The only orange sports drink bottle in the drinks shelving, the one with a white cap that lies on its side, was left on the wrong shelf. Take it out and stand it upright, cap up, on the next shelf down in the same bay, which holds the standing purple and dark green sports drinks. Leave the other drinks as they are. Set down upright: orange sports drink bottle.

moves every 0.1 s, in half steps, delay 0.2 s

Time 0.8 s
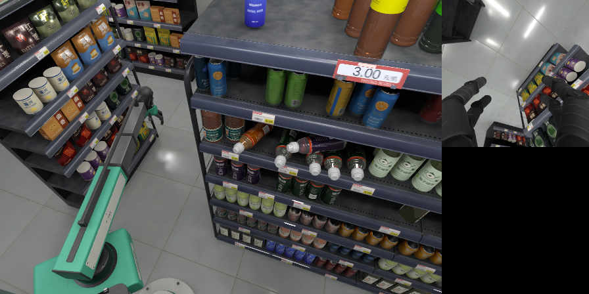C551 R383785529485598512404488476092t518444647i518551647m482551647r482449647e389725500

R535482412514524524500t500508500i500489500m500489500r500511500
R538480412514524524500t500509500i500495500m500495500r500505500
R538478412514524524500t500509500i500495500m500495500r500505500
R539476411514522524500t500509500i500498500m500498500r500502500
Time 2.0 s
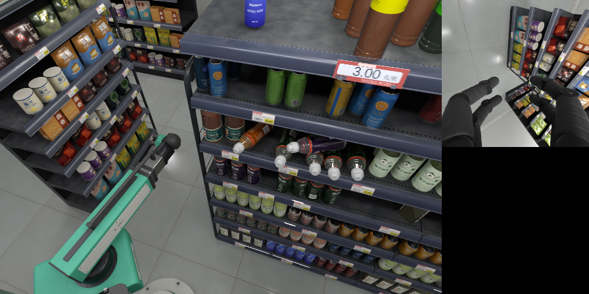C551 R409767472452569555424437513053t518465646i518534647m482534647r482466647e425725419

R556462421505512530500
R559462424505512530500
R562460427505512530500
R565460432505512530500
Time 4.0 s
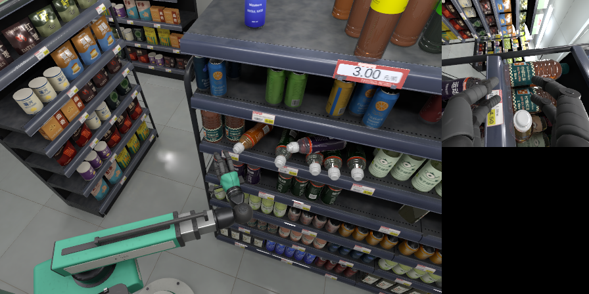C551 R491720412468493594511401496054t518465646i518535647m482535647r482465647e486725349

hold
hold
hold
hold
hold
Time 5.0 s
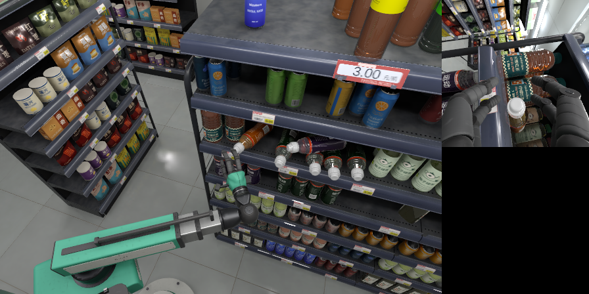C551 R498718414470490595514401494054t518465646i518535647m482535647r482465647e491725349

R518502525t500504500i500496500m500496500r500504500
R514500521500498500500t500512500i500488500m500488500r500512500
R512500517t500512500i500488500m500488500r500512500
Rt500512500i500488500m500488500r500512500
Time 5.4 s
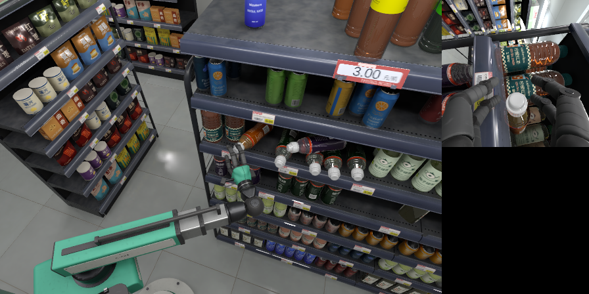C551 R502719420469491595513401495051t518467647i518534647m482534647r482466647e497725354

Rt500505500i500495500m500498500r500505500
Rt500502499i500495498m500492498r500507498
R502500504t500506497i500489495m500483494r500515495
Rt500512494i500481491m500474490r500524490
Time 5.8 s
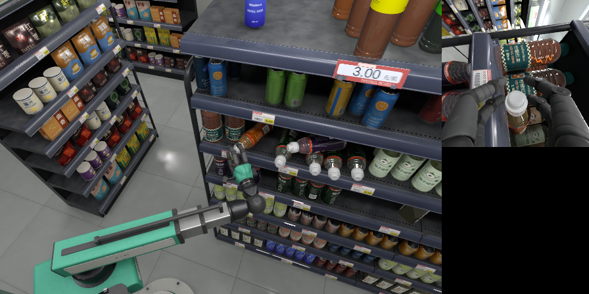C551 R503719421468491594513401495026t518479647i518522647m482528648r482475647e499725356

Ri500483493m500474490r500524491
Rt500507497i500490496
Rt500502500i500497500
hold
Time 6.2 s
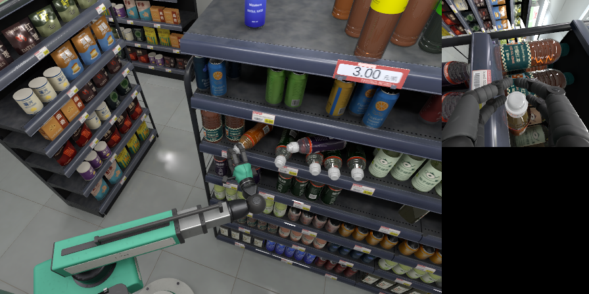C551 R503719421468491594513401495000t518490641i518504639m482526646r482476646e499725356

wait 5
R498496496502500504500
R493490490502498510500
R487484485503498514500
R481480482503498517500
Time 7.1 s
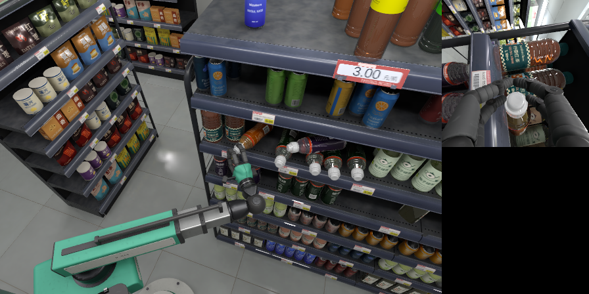C551 R503718421468490594516401494000t518490642i518504640m482525646r482476646e498725356

R479478481505498518500
R478478477505496518500
R476480473503496517500
R478482474505496515500
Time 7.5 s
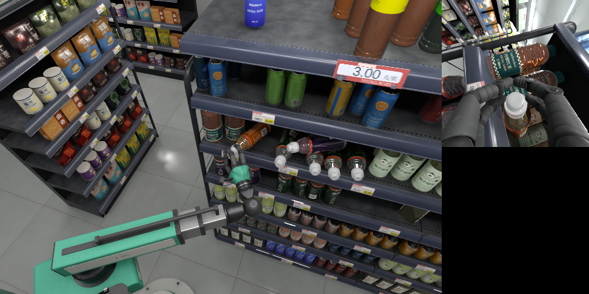C551 R499714418468483593529405492000t518490642i518504640m482524646r482476646e495725354

R476484473503496511500
R475488474503496508500m500477492
R475494474503494503500
R478498474501494499500
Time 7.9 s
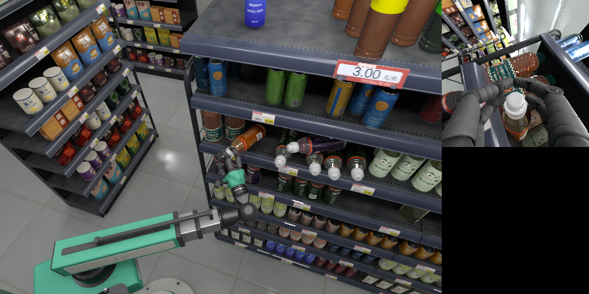C551 R494710412468477592539408490000t518490642i518504640m482524646r482476646e490725350

R484500479500494497500
R487502488500496497500t500500499i500500499r500523491
R493502493500498497500t500491502i500510503m500487496r500513496
Rt500474505i500529507m500508501r500492500
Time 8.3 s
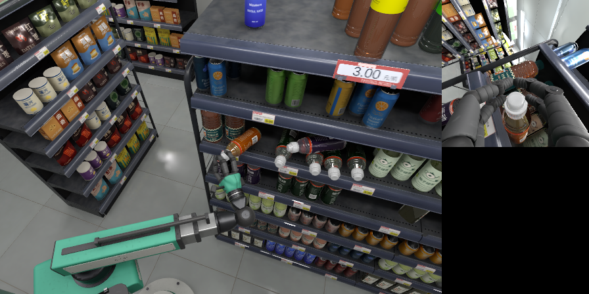C551 R490710407464476590539408491000t518490642i518504640m482525646r482476646e488725346

Rt500464505i500542507m500522501r500477501
Rt500470503i500536504m500525501r500474500
Rm500520500r500480500
Rm500509499r500492499
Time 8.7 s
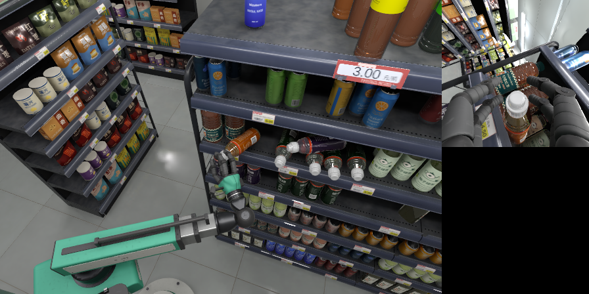C551 R489710406463477590538408491057t518461647i518534647m482536647r482464647e487725345

Rm500502500
hold
Rm500499500
hold
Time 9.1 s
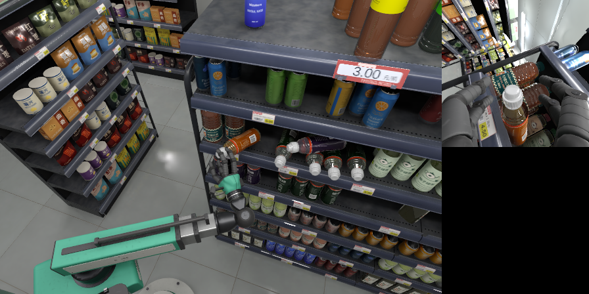C551 R489710406463477590538408491081t518451647i518549647m482550647r482451646e487725345

hold
R507504510500496497500
R516506521500492494500
R524508527498490493500
R524510527500490492500
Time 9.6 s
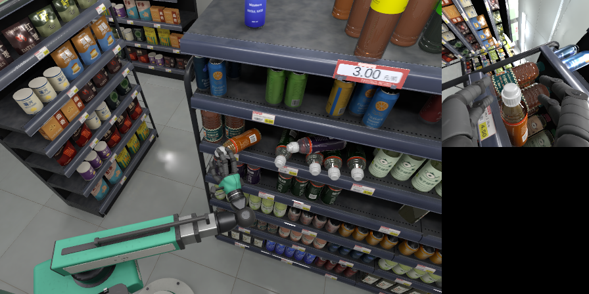C551 R490710407462477590537408492082t518451647i518549647m482549647r482451646e489725346

R522510526500490492500
R521510525498490493500
R519508523498492493500
R519508521500492494500
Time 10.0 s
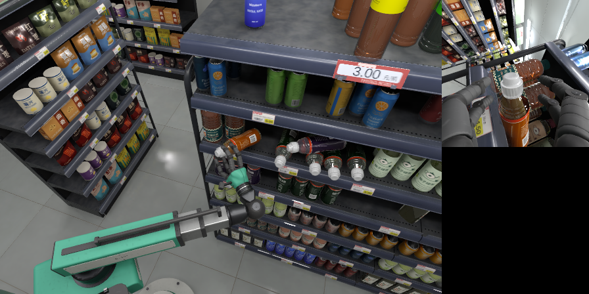C551 R494712412455480587533406495082t518451647i518549647m482549647r482451646e499725353

R518506519500492494500
R516506521500494494500t500504500i500496500m500496500r500505500
R515506519500494494500t500512500i500488500m500488500r500512500
R513506515498494496500m500488500r500512500
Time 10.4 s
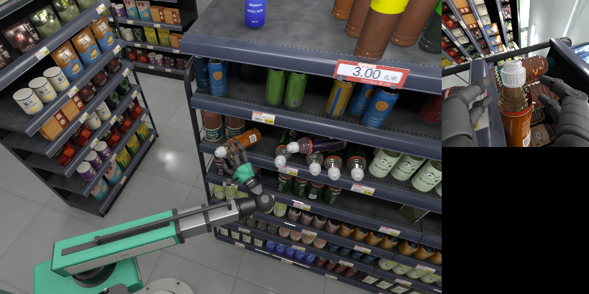C551 R499714418448483584528404498082t518451647i518549647m482549647r482451646e507725359

R509504508500496497500i500488500m500488500r500512500
Rt500510499i500488500r500512500
Rt500512500i500488500m500501500r500500501
Rt500508500i500499500m500499500r500501500
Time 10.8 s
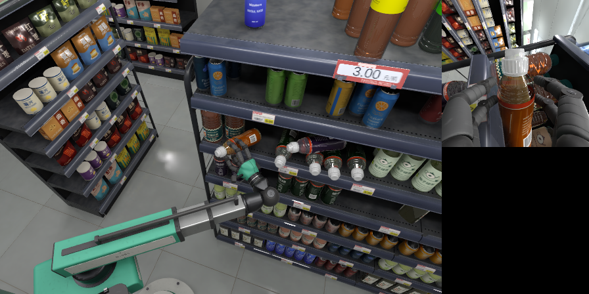C551 R501715421444485581525403499059t518462647i518538647m482539647r482462646e512725363

R500500500t500508498i500485496m500483497r500516497
Rt500517494i500470490m500467491r500532491
Rt500525490i500459483m500458485r500541485
Rt500525491i500462485m500460486
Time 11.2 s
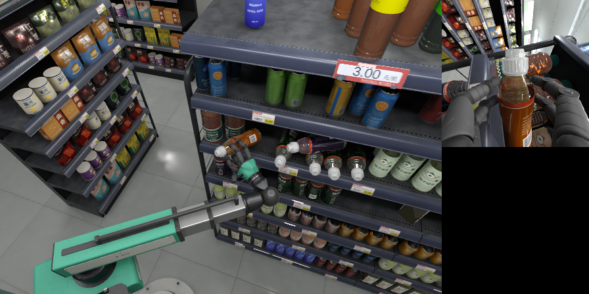C551 R501715421444485581524403499050t518468647i518534647m482538647r482464647e512725363

Rm500462487
hold
Rr500539486
hold
R500496492504502498500
R501492484508502497500
R501488479510504495500
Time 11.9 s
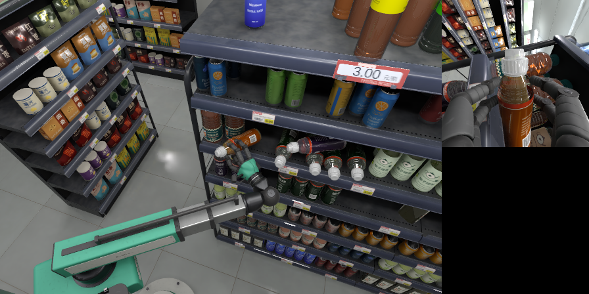C551 R501715421444485581524403499047t519469646i518532646m482536646r482465646e512725363

R499486477511504494500
R498482476515504492500
R499482472517506491500i500467487m500465488
R499480460518508489500
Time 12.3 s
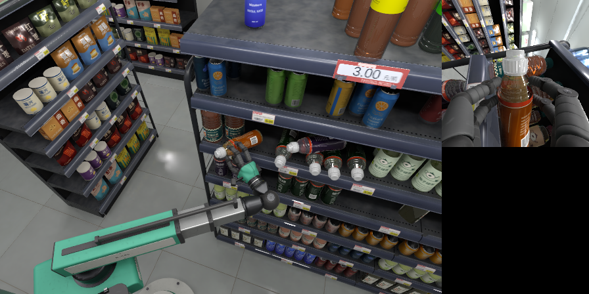C551 R502714417445482582522403494044t519470646i518530646m482534646r482465646e511725359

R498476446521510489500
R497482427515510492500
R498490411507510495500
R500502418496506504500
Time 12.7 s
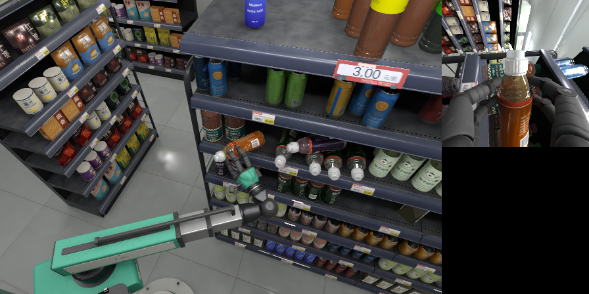C551 R501709408449475582515403479043t519470646i518529646m482533646r482464646e508725352

R502514439483500512500
R503520459481498515500
R504520469483498512500
R508518474485500510500
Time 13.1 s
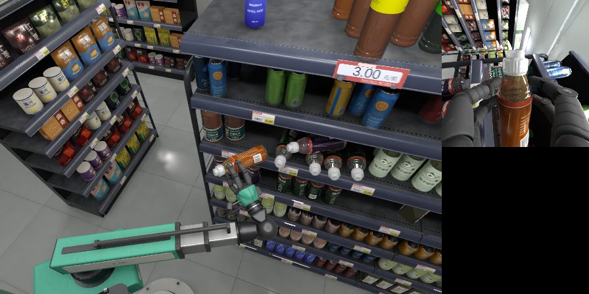C551 R502710391454476585518403482043t519470646i518529646m482533646r482464646e505725336

R512518475483500512500
R515518473483502512500
R522518471485506510500
R537520466485512510500
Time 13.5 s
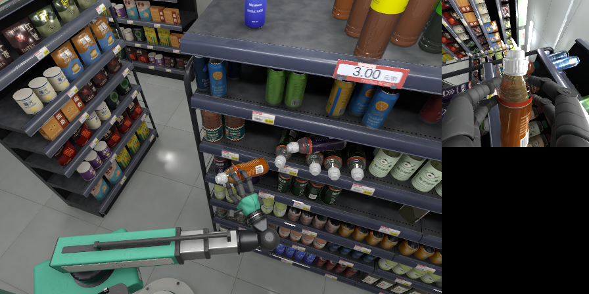C551 R504714385456483588528404496043t519470646i518529646m482533646r482464646e506725329

R552520461485516510500
R569518461489522506500
R584514463493526502500
R592510465496528499500
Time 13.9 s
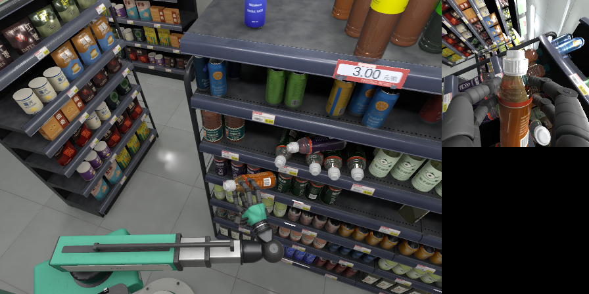C551 R512719377464491593538408506043t519470646i518529646m482533646r482464646e509725320

R597506469497530497500
R597506472498530496500
R598504476498528496500
R598504479498526496500
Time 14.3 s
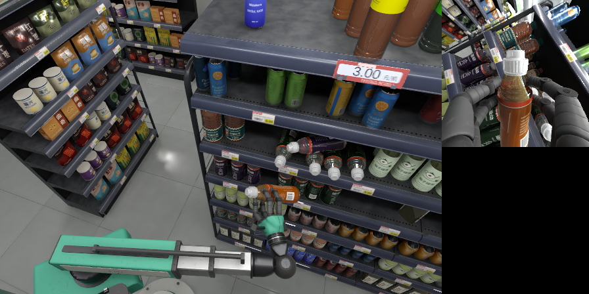C551 R533722370485496599540408502043t519470646i518529646m482533646r482464646e517725310

R597504481498524496500
R598506482497522497500
R600508484497520500500
R600508486497520503500
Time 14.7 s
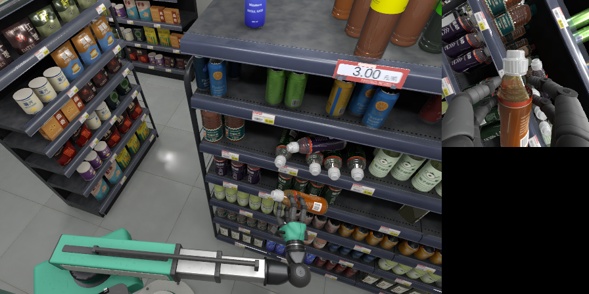C551 R555723365505498600538408496043t519470646i518529646m482533646r482464646e527725305

R599508488497518503500
R600508489496516504500
R603510489497514506500
R600510489497514506500
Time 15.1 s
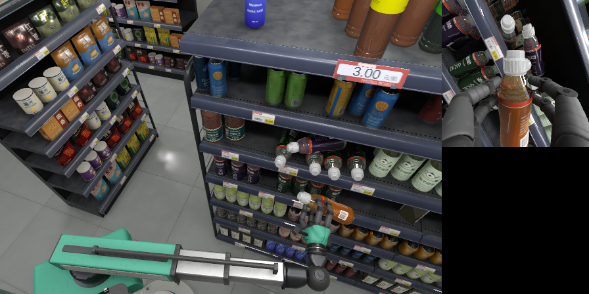C551 R575725362518501598540409494043t519470646i518529646m482533646r482464646e541725303

R599508491497514506500
R597508492497512506500t499522493i501467488m501465488r501540485
R596510494497510506500
R586508495497510503500
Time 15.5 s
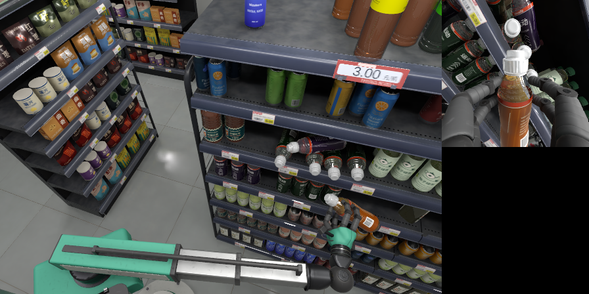C551 R598728359528505596545411492043t519470646i518529646m482533646r482464646e558725302

R569506496499508501500
R549504497499506501500
R532502497499504501500
R515498498
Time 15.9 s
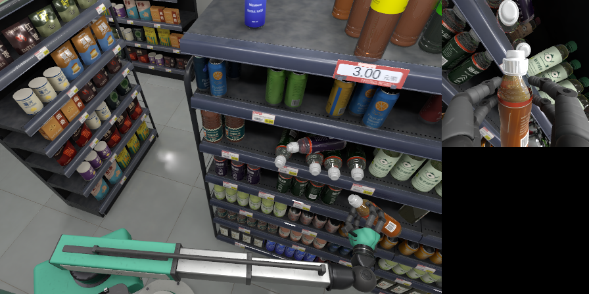C551 R621730358535509593549413489043t519470646i518529646m482534646r482464646e574725302

R503498500499502499500
hold
R497496500497500497500
hold
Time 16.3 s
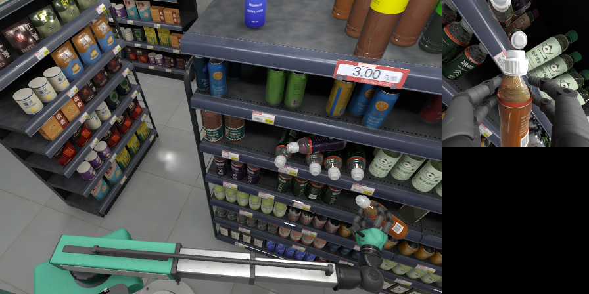C551 R626731357537509592550414489043t519470646i518529646m482534646r482464646e578725303

R499498499
R499500499500500497500
hold
R500502500
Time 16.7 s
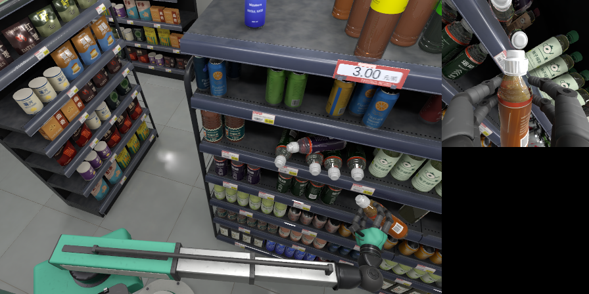C551 R625731357537510592550414490043t519470646i518529646m482534646r482464646e577724303

R500510500e500514500
R500524500e500526500
R497538500e500536500
R497550500e500544500
R499554499e500544500
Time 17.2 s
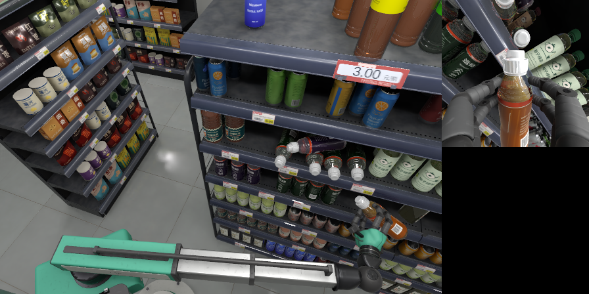C551 R626734357537510592549414489043t519470646i518529646m482534646r482464646e577727303

R500550500e500544500
R500548500e500542500
R499548499i501468489m501465488r501540485e500542500
R499546499i501468489m501465488r501540485e500542500
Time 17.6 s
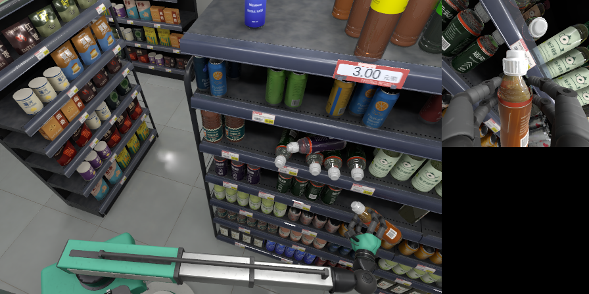C551 R625745357537512592550414491043t519470646i518529646m482533646r482464646e577737303

R499544499i501468489m501465488r501540485e500542500
R499546501i501467488m501465488r501540485e500542500
R499546501e500542500
R500538500e500542500
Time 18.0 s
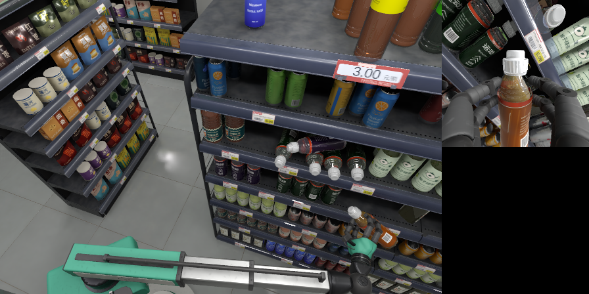C551 R625755357537511592550414490043t519470646i518529646m482534646r482464646e577747303

R499524499e499534499
R499510499i501468488m501465488r501540485e499514499
Ri501468488m501465488r501540485
Ri501468488m501465488r501540485
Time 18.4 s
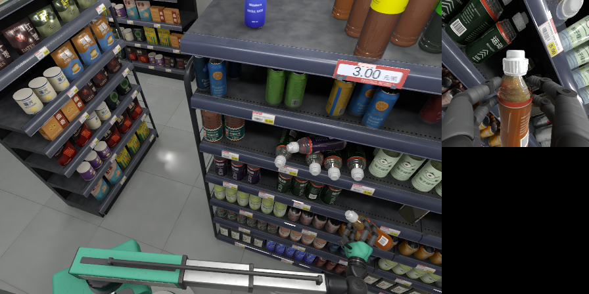C551 R626763357537510592550414489043t519470646i518529646m482533646r482464646e577756303

Ri501467488m501465488r501540485
Ri501468488m501465488r501540485
R499498501i501468488m501465488r501540485
R503492511503500497500i501468489m501465488r501540485
R511484524505500494500i501468489m501465488r501540485
R520478540508500494500i501468489m501465488r501540485
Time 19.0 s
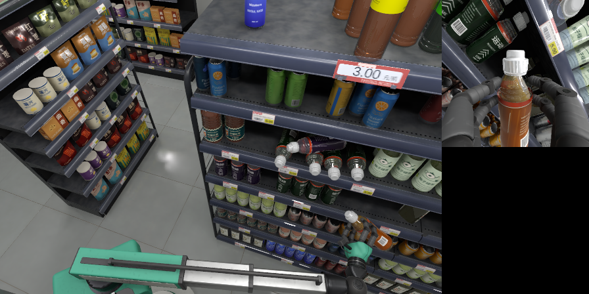C551 R625763357537510592549414489043t519470646i518529646m482534646r482464646e577757303

R526474554510500493500i501467488m501465488r501540485
R529480565507500493500i501467488m501465488r501540485
R531490570501500493500i501467488m501465488r501540485
R529500568498498496500i501468488m501465488r501540485
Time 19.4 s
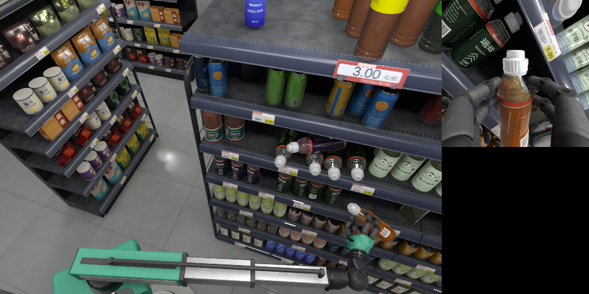C551 R630759366538503593547413484043t519470646i518529646m482534646r482464646e581757310

R526506563496498499500i501468488m501465488r501540485
R525508559497500506500i501468488m501465488r501540485
R522506556500500511500i501468488m501465488r501540485
R516502542505500518500i501468488m501465488r501540485
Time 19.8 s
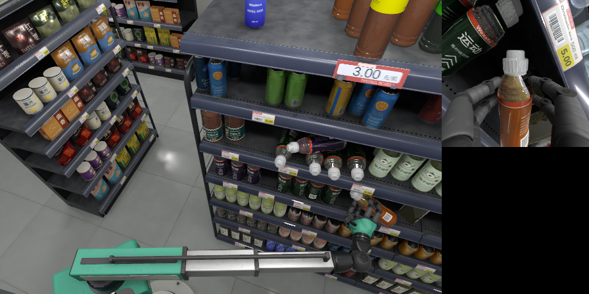C551 R636758379537502593546412484043t519470646i518529646m482534646r482464646e589757323

R510494528511502521500i501468488m501465488r501540485
R505488518514502521500i501468488m501465488r501540484
R502488513514502521500i501468488m501465488r501540484
R502488507515502522500i501468488m501465488r501540485
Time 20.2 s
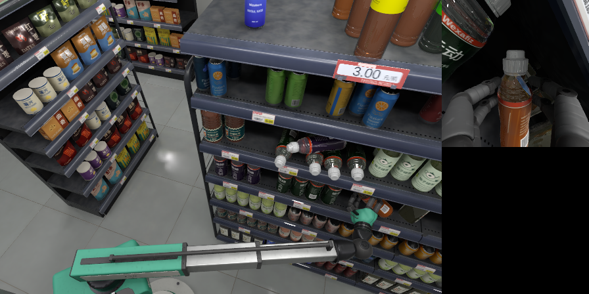C551 R640760390536505593556419482043t519470646i518529646m482534646r482464646e593757332

R500486506515502522500i501468488m501465488r501540485
R500488506514500521500i501468488m501465488r501540485
R499488504514500521500i501468488m501465488r501540485
R499488501515500522500i501468488m501465488r501540485
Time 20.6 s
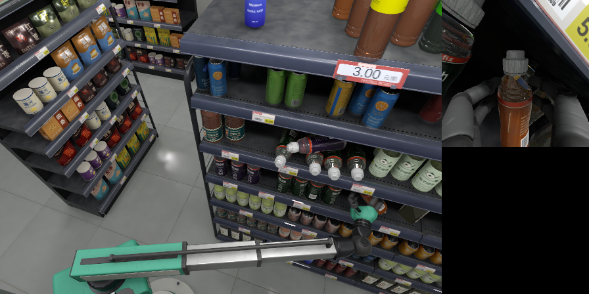C551 R641757393537501593569433473043t519470646i518529646m482534646r482464646e593757334

R499488499515500522500i501468488m501465488r501540484
R499490499512500522500i501468488m501465488r501540484
R497492497512498522500i501468488m501465488r501540484
R498494496512498522500i501467488m501464488r501540485
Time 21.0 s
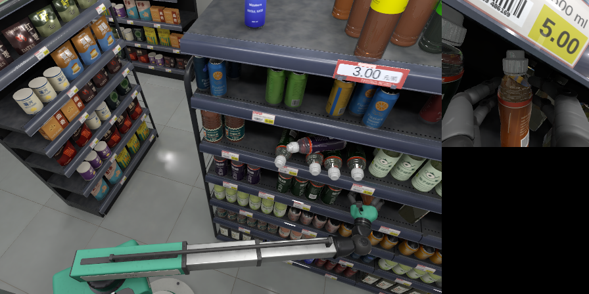C551 R641755393538497593581452465043t519470646i518529646m482534646r482464646e593757335

R498496493511500524500i501467488m501464488r501540485
R495498490511500524500i501468488m501464488r501540485
R494498489509498525500i501467488m501464487r501540484
R495500487508498524500i501467488m501464487r501540484
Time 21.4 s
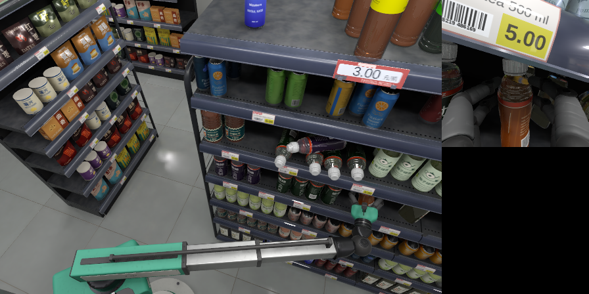C551 R641754393538495592587469463043t518470646i518529646m482534646r482465646e592757334

R495502487506500520500i501467488m501464487r501540484
R497504494503500514500i501467488m501464487r501540484
R501508501499500510500i501467488m501464487r501540484
R502508504497500506500i501467488m501464487r501540484
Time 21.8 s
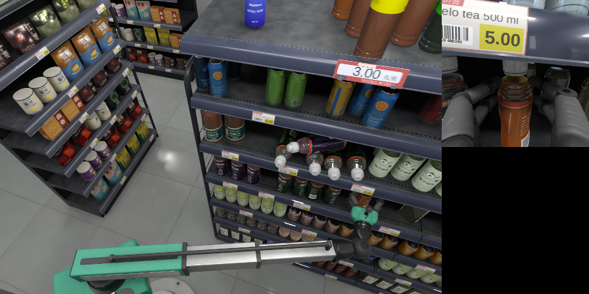C551 R640755390538496592592490462043t518470646i518529646m482534646r482465646e591757332

R500504503499500504500i501467488m501464487r501540484
Ri501467488m501464487r501540484
R500504503i501467488m501464487r501540484
Ri501467488m501464487r501540484
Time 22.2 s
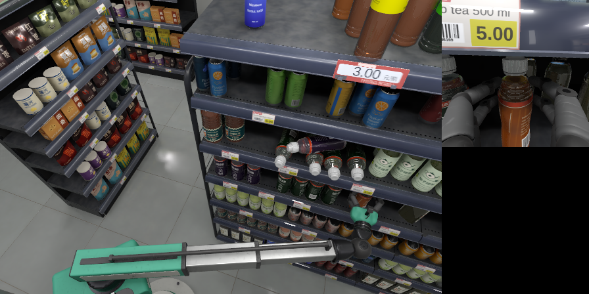C551 R640756390538499592592495462043t518470646i518529646m482534646r482465646e592757332

Ri501467488m501464487r501540484
R501500501500500500500i501467488m501464487r501540484
Ri501467488m501464487r501540484
R500500500i501467488m501464487r501540484
Ri501467488m501464487r501540484
Ri501467488m501464487r501540484
R500498500500500500500i501467488m501464487r501540484
Ri501467488m501464487r501540484
Ri501467488m501464487r501540484
Ri501467488m501464487r501540484
